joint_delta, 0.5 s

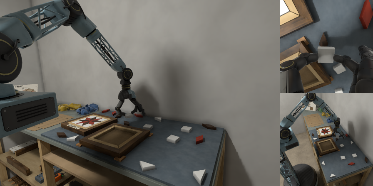R joints -16 56 -31 98 42 37 3, 757 -79 92, 3 -2 -100, 75 -66 4, 42, tips 0 -35 158, 30 106 171, 0 30 160, -30 103 172. Torso joints 665. Base. Camera -181 -535 420, 92 36 -17, 36 -93 -4

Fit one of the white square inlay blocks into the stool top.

R564412630703477324195485t500507497i500491505m500489496r500493503 B500500500
